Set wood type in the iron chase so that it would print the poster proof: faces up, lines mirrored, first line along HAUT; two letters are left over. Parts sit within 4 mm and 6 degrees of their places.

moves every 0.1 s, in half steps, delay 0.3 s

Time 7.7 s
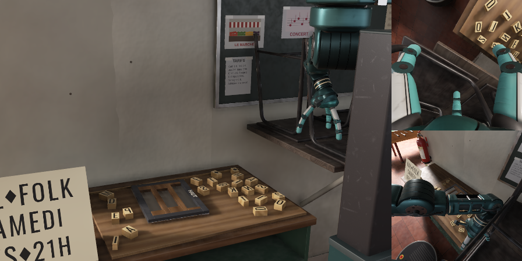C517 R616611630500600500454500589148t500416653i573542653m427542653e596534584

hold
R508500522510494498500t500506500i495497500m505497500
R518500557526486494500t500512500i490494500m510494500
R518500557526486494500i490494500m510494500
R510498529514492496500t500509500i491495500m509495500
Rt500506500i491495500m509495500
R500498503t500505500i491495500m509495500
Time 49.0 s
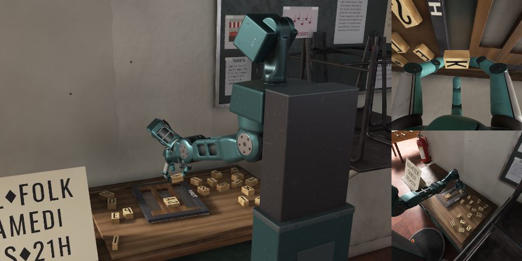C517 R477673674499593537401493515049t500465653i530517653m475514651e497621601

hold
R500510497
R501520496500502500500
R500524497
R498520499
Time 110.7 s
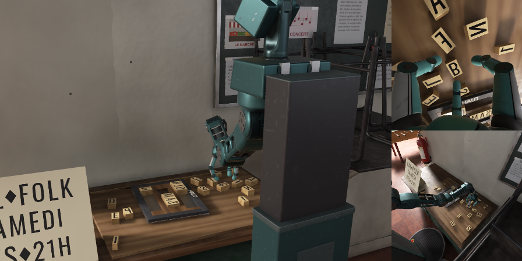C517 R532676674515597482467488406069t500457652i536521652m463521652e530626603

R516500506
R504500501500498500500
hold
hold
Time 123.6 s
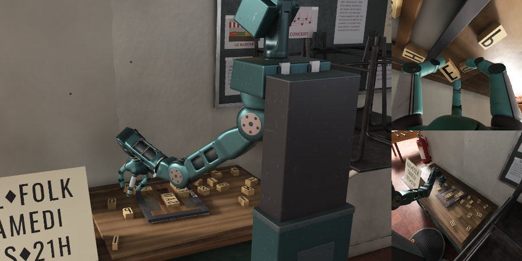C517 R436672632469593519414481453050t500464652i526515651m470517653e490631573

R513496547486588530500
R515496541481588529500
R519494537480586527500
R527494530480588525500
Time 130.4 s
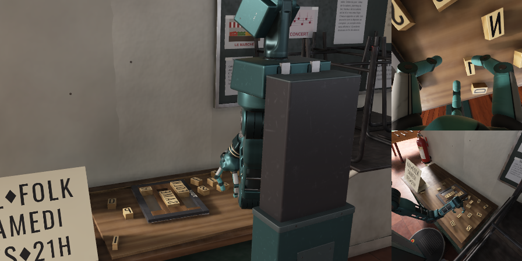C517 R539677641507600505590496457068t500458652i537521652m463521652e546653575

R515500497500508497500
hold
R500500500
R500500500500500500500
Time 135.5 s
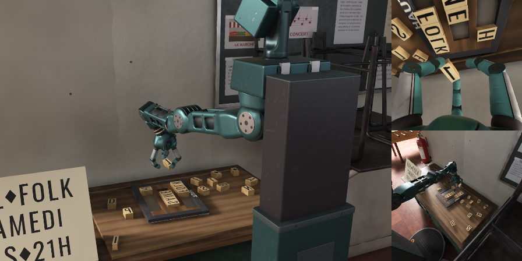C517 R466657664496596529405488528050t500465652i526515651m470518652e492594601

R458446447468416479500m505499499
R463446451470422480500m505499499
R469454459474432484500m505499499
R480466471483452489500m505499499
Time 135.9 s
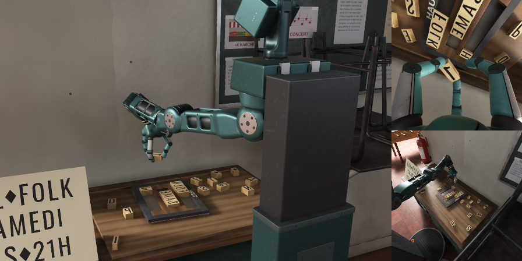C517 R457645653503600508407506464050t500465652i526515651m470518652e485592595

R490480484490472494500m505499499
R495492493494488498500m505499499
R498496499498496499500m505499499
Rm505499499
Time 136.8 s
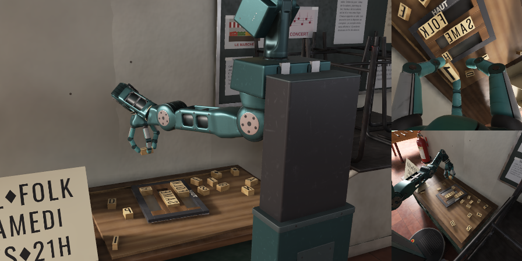C517 R451635644515599494435505424050t500465652i526515651m470518652e480589591

R500540500m505499499e500540500
R500550500m505499499e500546500
R500550500m505499499e500546500
R500544500m505499499e500544500
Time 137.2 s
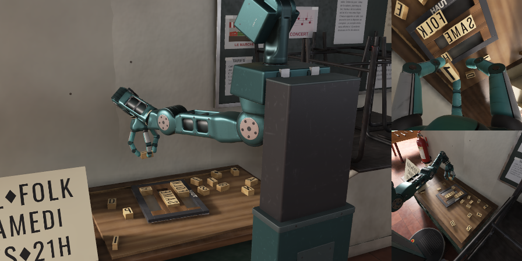C517 R451641644515599494435505424050t500465652i526515651m470518652e480592591

R500540500m505499499e500542500
R500536500m505499499e500538500
R500538500m505499499e500538500
R500540500m505499499e500540500
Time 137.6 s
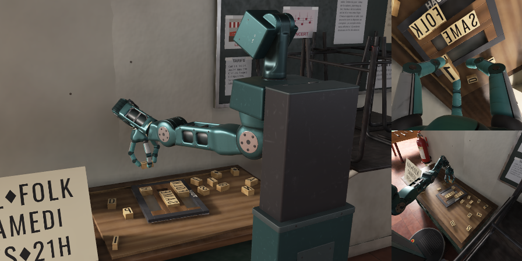C517 R451650644515599494435505424050t500465652i526515651m470518652e480602591

R502542501m505499499e500542500
R502540501m505499499e500540500
R500536500m505499499e500538500
R500538500m505499499e500540500
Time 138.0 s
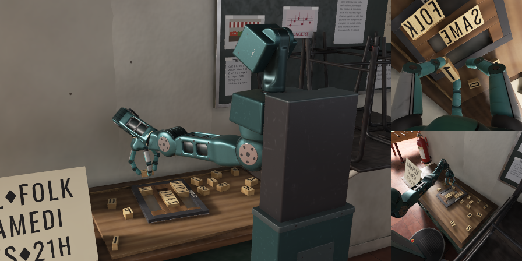C517 R451660644515599494435505424050t500465652i526515651m470518652e480611591

R500540500m505499499e500542500
R500540500m505499499e500542500
R500532500m505499499e500538500
R500520500m505499499e500526500
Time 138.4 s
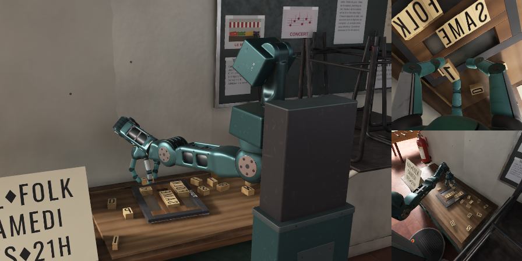C517 R451667644515599494435505424050t500465652i526515651m470518652e480620591

R500508500m505499499
Rm505499499
Rm505499499
Rm505499499
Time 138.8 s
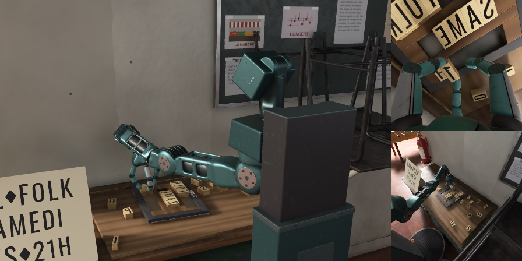C517 R451675644515599494435505424050t500465652i526515651m470518652e480628591

Rm505499499
R500502500m505499499
R501512498m505499499
R500522500m505499499
R500524500498500499500m505499499
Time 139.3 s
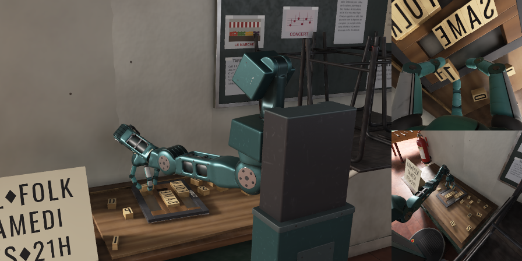C517 R451675644515599494435505424050t500465652i526515651m470518652e480628591

R500520500m505499499
R498514499m505499499
R497506500500500503500m505499499
R497502503499500507500m505499499
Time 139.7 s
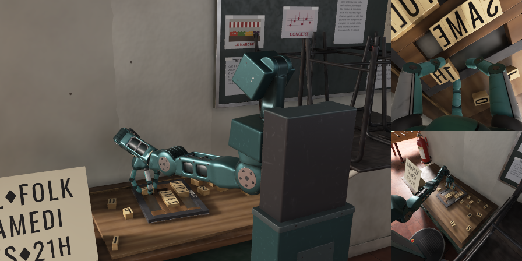C517 R451679644516599494435505424050t500465652i526515651m470518652e480628591

R500504503497500510500m505499499
R503506503494500513500m505499499
R505508504494500516500m505499499
R503508503m505499499
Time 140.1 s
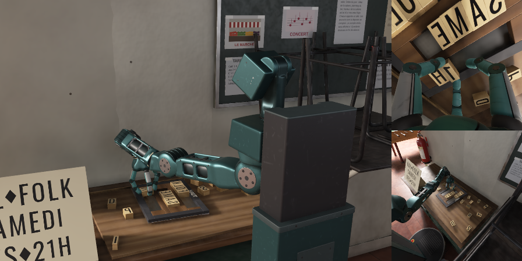C517 R451680645512599493435503424050t500465652i526515651m470518652e480630591

R503508503m505499499
R500506503499500502500m505499499
R499502504t500503500m504499500
Rt500501500m501500500
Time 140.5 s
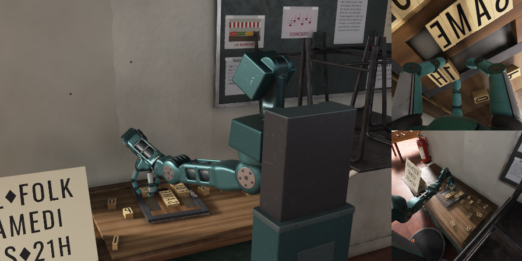C517 R451682645504599490435495424050t500465652i526515651m470518652e484637592

R500502503t500499500m499500500
Rt500498500i501501500m499501500
Rt500498500i502501500m498501500
Rt500498500i503502500
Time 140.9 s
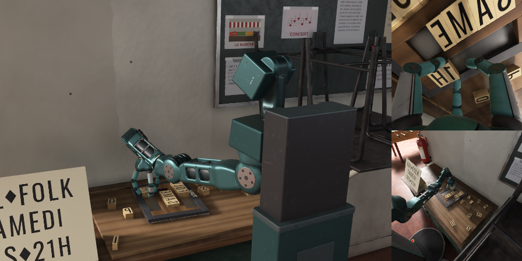C517 R451682646503599490435494424050t500465652i526515651m469518652e484636593

Rt500498500i502501500
Rm498501500
Rt500498500
hold
Rm498501500
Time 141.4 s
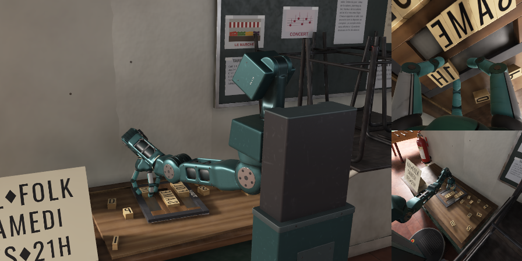C517 R451682646503599490435494424054t500463652i528516651m468518652e484636593

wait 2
R500488500
R498476499
R488470495502496501500t500501500i503502500m501500500
R473474488502494507500t500498500i507504500m498501500
R448484478504488514500t500496500i508505501m497502500
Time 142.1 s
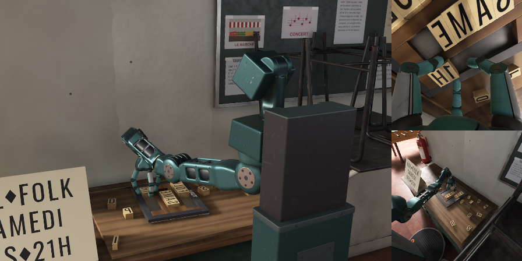C517 R451681646503599490435494424057t500461652i528516651m466519652e484636593

R425494468506482524500
R405498457508476530500
R395496454507474535500
R401498456507474535500
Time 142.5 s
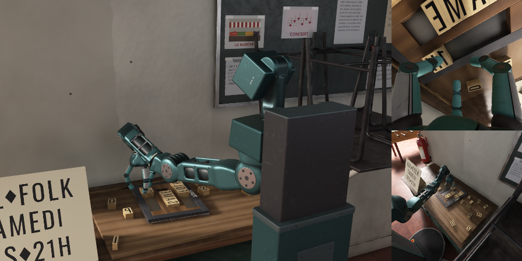C517 R445676643499600492439492421063t500460652i533519652m465520652e482635591

R414498462506478531500
R441500474505484522500
R463500485503492515500
R482500493501496508500
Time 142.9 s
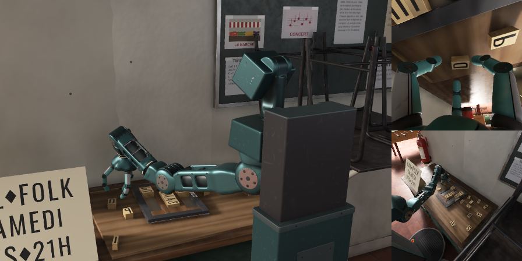C517 R421675633474596495460484410068t500457652i536521652m463521652e478642584

hold
hold
hold
hold
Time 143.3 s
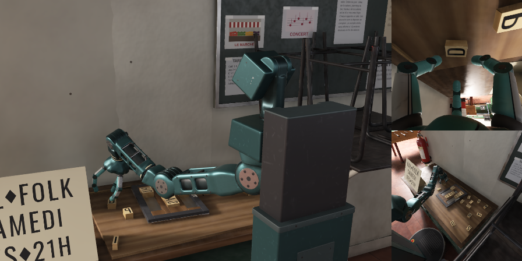C517 R413675630465593494467482407068t500457652i536521652m463521652e477644581

hold
hold
R503500500
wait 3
R500512500500502500500
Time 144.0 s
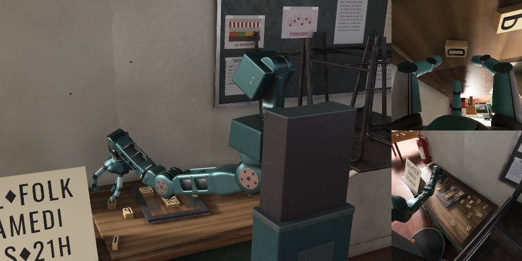C517 R414675630465593494467482407068t500457652i536521652m463521652e477645581

R499524502500506500500
R499532502
R499530502500502500500
R500524500500502500500
R501516498t500502500i498499500m502499500
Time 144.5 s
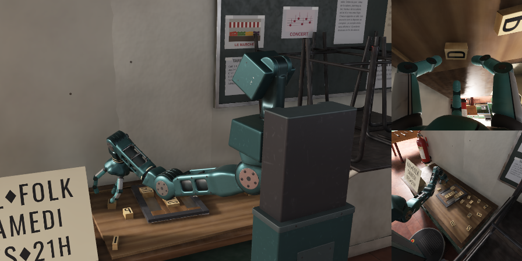C517 R414678630465593495465482408068t500457652i536521652m463521652e478646581

R500508500t500508500i493496500m507496500
Rt500511500i490494500m510494500
R500500500t500501500i498499500m501499500
Rt500502500i496498499m503498500
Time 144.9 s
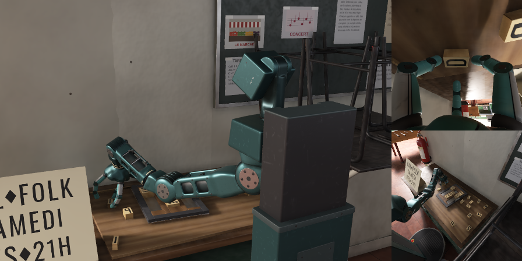C517 R414683630465594495464482408068t500457652i536521652m463521652e478648580

hold
Rt500505499i494497498m504497499
Ri495497499
hold
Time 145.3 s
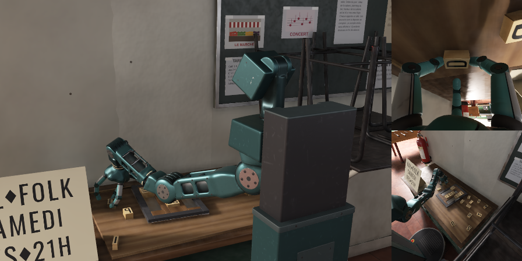C517 R414684630465593496464482408056t500463652i531518653m469518652e478648580

hold
R500498500
R500484500
R502468501
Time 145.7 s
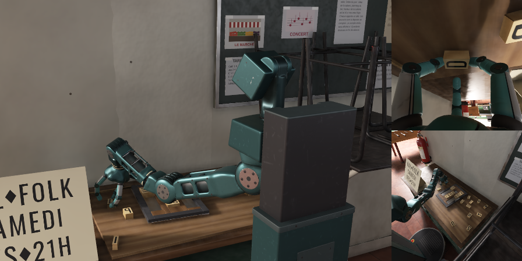C517 R414684630465593496464482408051t500464652i530517652m473516651e478648580

R502452501499504502500
R503448503496512502500
R504460511492528506500
R509482518488548508500
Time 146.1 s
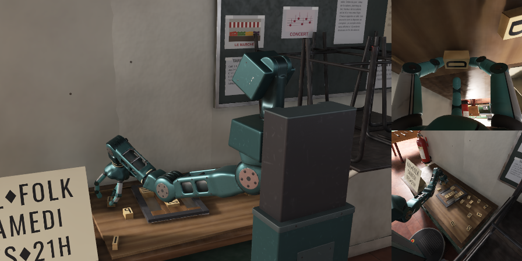C517 R414680630465593496464482408051t500464652i530517652m473516651e478647581

R513492529483566512500
R515492536480580515500
R516494540477586518500
R515494541476588519500
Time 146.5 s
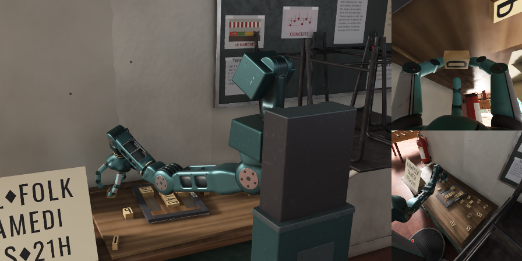C517 R415672632460592498447475419051t500464652i530517652m473516651e477641583

R514496540472586521500
R513498537471586523500
R516500531469586521500
R518500525466584522500
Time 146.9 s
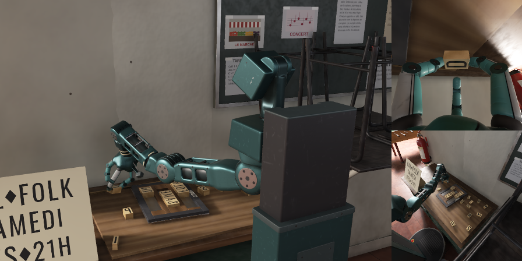C517 R417671641452587512415457470051t500464652i530517652m473516651e479632588

R522500521463584519500
R527500517463584516500
R530500514461584512500
R534504513460584511500
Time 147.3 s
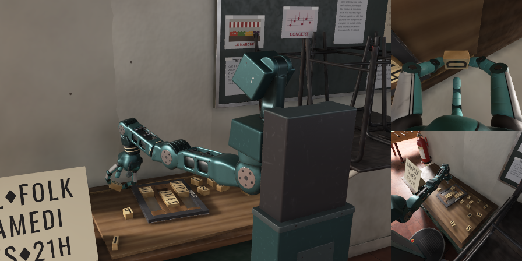C517 R420671648449583524426444536051t500464652i530517652m473516651e483623595

R539500512458584507500
R543502507458582504500
R546498507457582501500
R550504505454582498500
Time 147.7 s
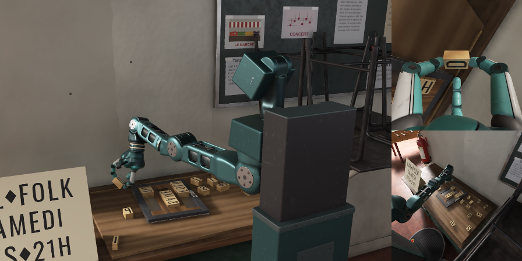C517 R427671652459586529471457586051t500464652i530517652m473516651e488620600

R554500504454582496500
R558500502455580491500
R558500502453580487500
R560502500454580483500
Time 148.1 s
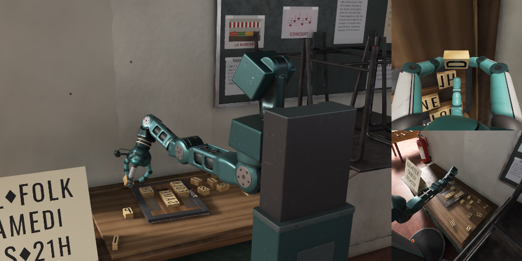C517 R437671653475595520530488595051t500464652i530517652m473516651e494623604

R562502500457580480500
R564502501458580475500
R561500502462576474500
R556500502466570472500
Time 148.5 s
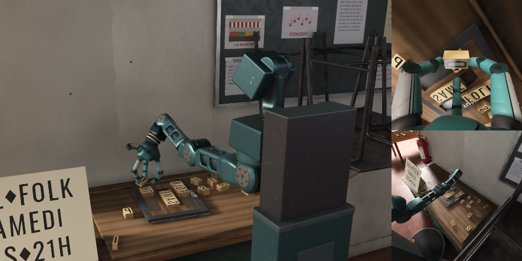C517 R450671653490599497579510560051t500464652i530517652m473516651e502627608

R543504502474556478500
R530504502482540485500
R516508500491524489500
R506508499
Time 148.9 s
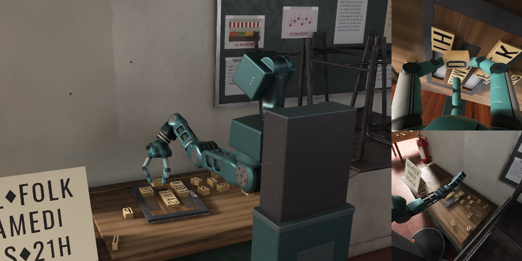C517 R462672653499597474599504512051t500464652i530517652m473516651e508629611

R500508500
R500502500500500500500
hold
hold
